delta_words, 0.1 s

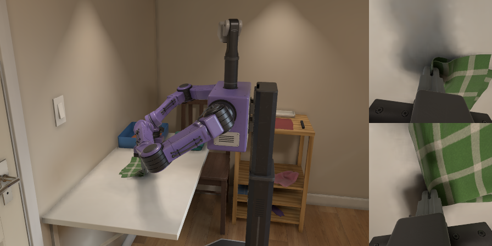R -159 719 1632, 0 100 0, -98 0 21, 3. L -192 718 1489, 0 100 0, -98 0 21, 4. Base. Camera 1526, 0 31 95, 100 0 0

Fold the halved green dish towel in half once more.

R left 16 up 23 away 4 tipleft 2 close 3 L left 16 up 23 away 4 tipleft 2 close 3
